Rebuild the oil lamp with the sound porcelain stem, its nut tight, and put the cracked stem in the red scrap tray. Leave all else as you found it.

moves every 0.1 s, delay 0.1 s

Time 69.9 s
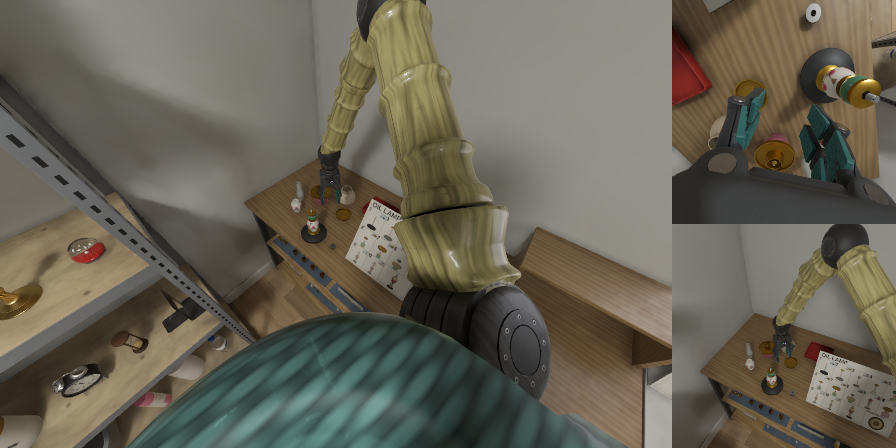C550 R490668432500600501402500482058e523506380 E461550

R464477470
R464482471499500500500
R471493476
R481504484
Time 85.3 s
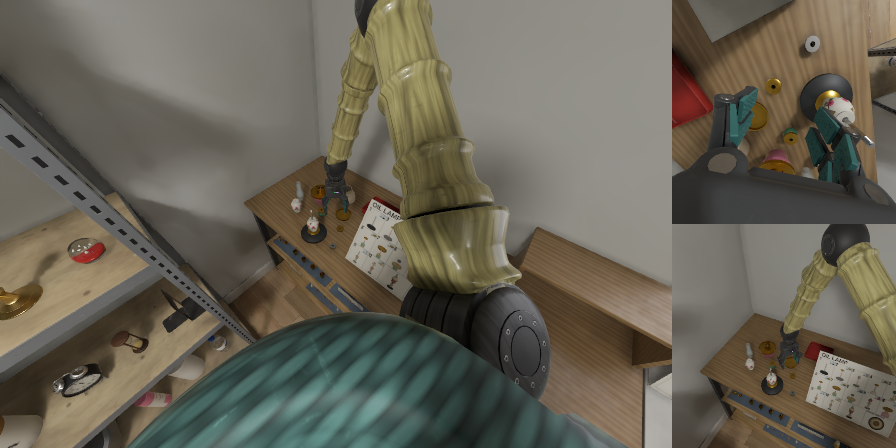C550 R497670423500600501402500483074e522502377 E461550

R455475491e478484485
R453486491e475493489
R463499493e475502495
R474508495e480508500
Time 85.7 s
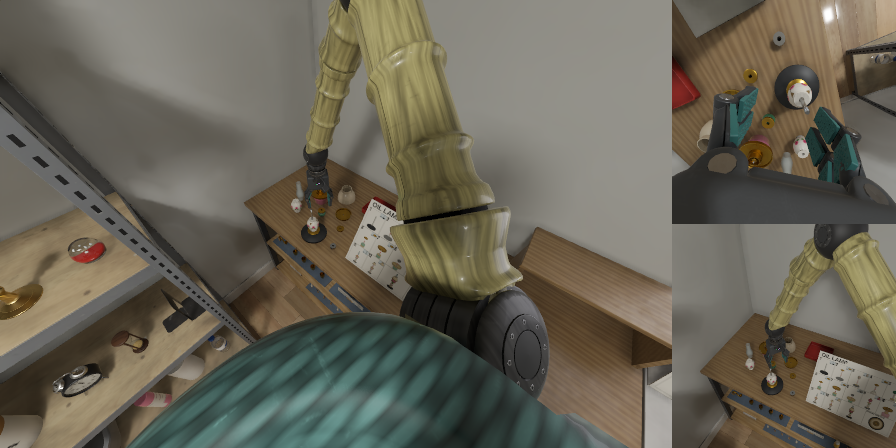C550 R479661420500600501402500482074e511498372 E461550

R487513497e489511504
R496512500e496510505
R501507500e500505503
Re501502501
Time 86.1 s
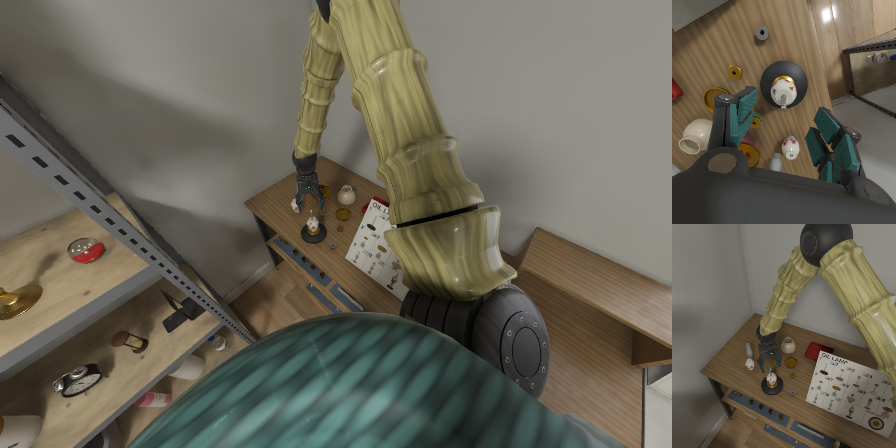C550 R474666419500600500402500483074e507502373 E461550

hold
hold
R499508500
R499519500
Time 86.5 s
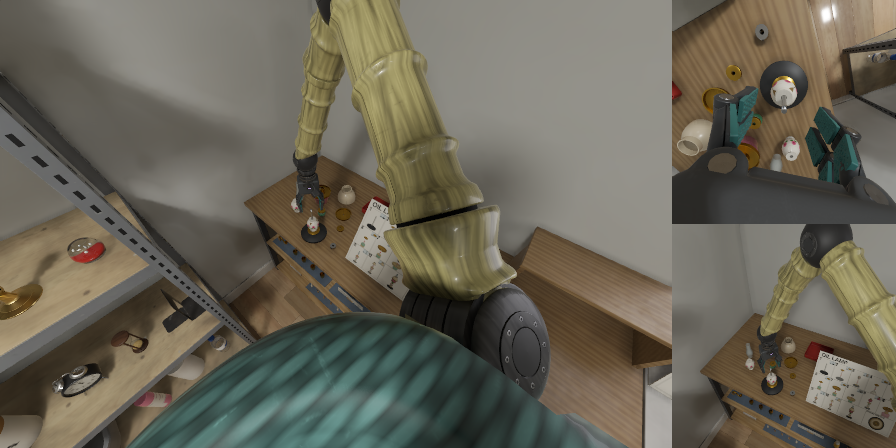C550 R474666419500600500402500483074e507503374 E461550

R500530500
R500536500
R500536500
R500533500
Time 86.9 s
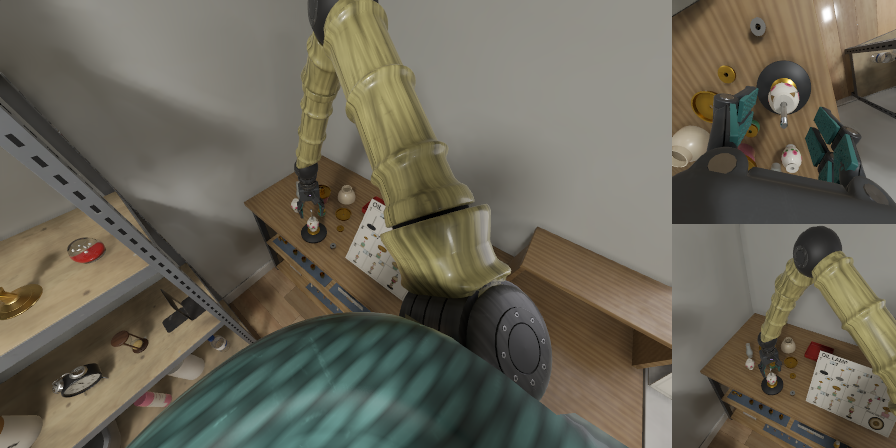C550 R474680419500600500402500482074e503514379 E461550

R500526500
R500519499
R500513499
R500508499
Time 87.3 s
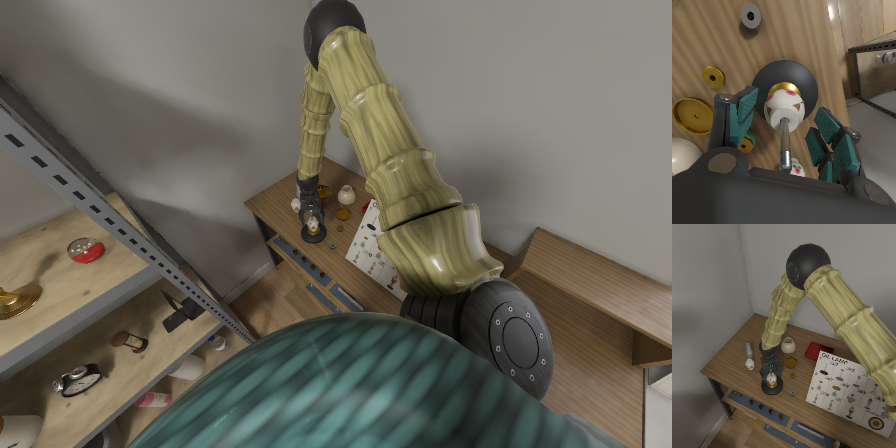C550 R474691419500600500402500482074e500522382 E461550

R500505499
R499502500
R499501500
hold
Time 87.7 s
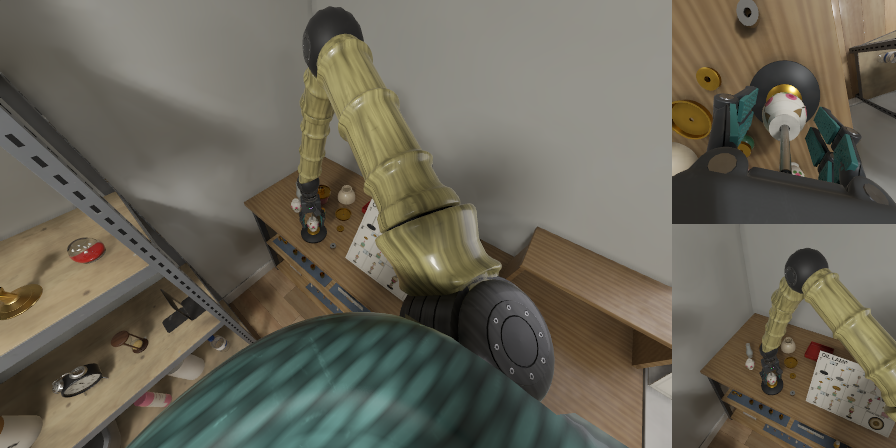C550 R474693419500600500402500482074e500523382 E461550

R500499499500500500474
R500499500
hold
hold
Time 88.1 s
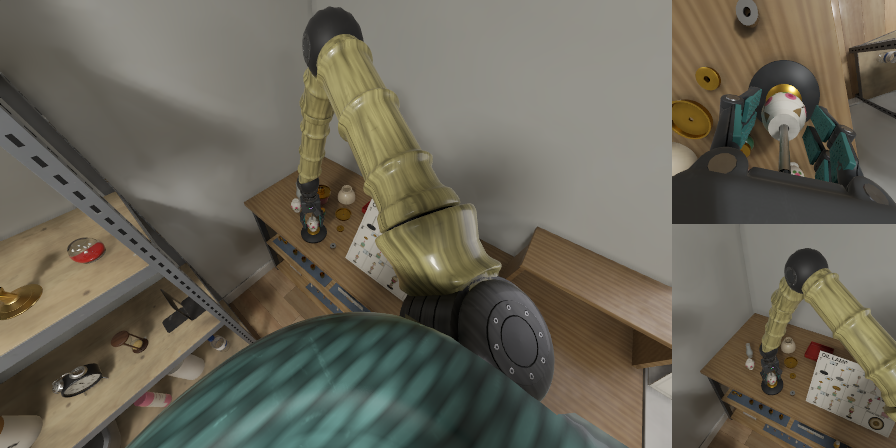C550 R474693419500600500402500482053e500523382 E461550

R500500499500500500492
hold
hold
R500489500
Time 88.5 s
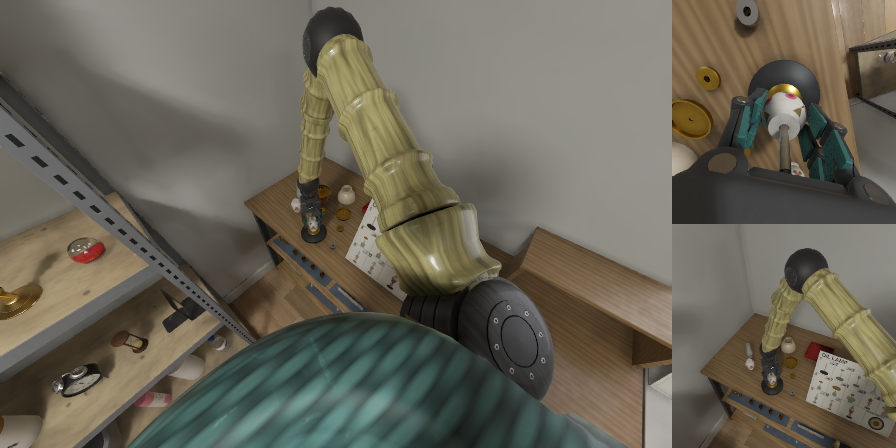C550 R474693419500600500402500482053e500523382 E461550

R500478500
R500469499
R500466499
R500465499
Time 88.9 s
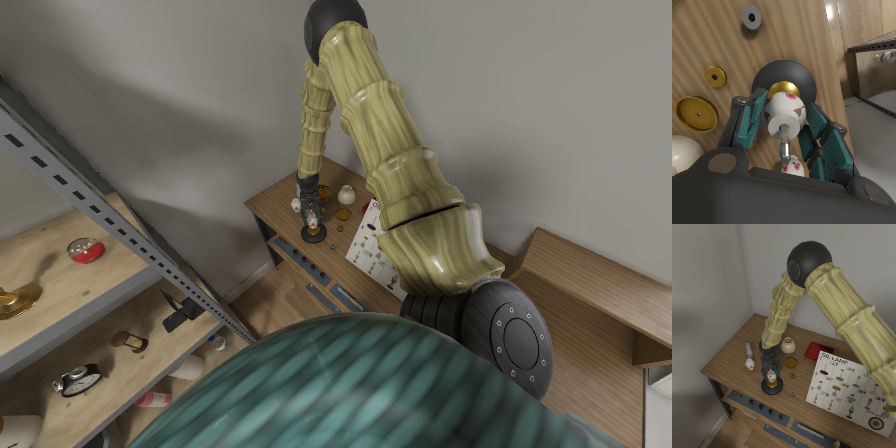C550 R474683419500600500402500482053e503514379 E461550

R500465500
R500465500
R499465500
R499465499
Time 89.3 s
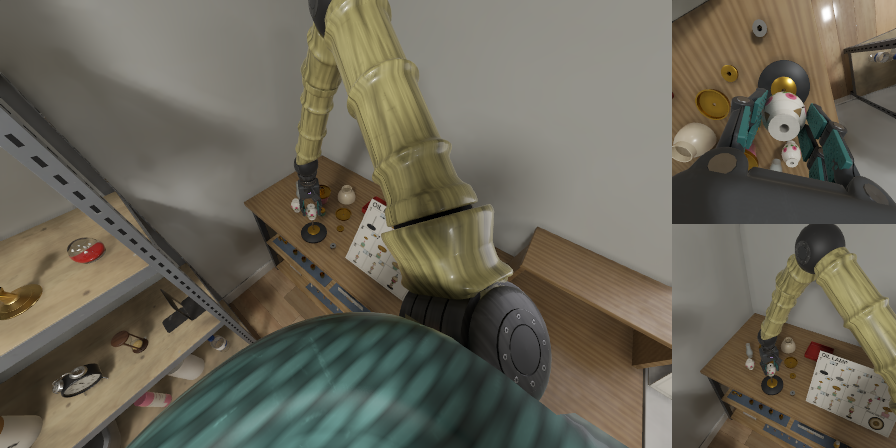C550 R474668419500600500402500483053e506502373 E461550

R500466499e513476489
R501468500e514479490
R504473501
R515484506
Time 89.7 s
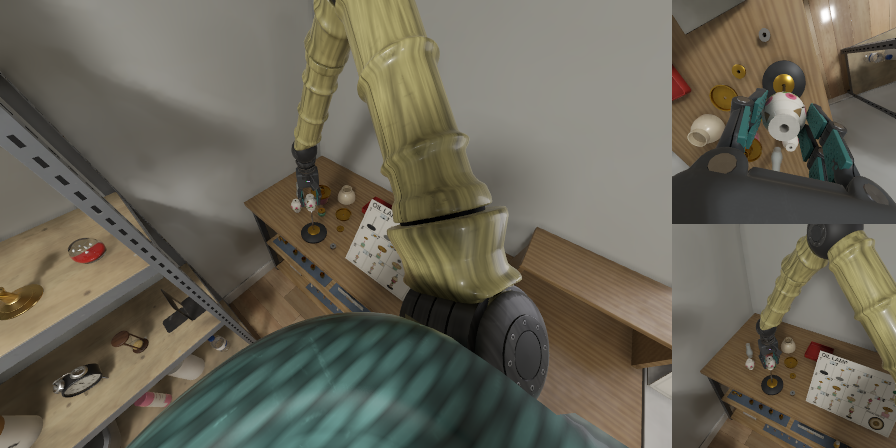C550 R474654419500600500402500482053e512493368 E461550

R529494512
R541504517
R548510520
R550513520
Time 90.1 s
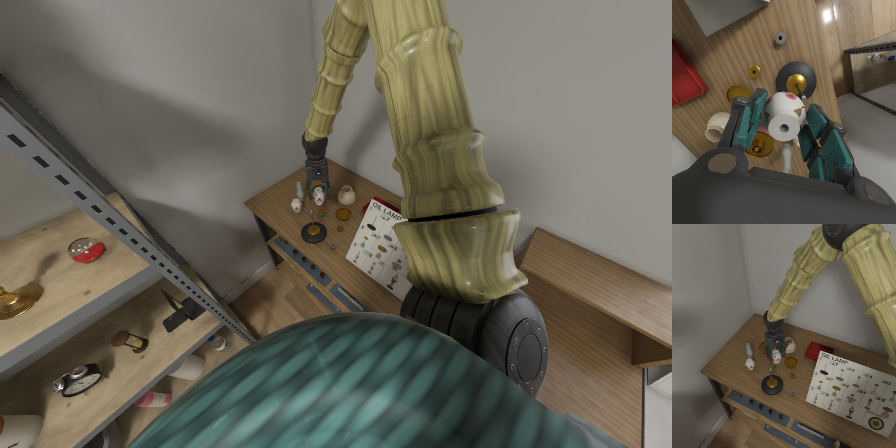C550 R488653425500600500402500482053e524494372 E461550

R549514519
R548515519
R548516519
R549518519
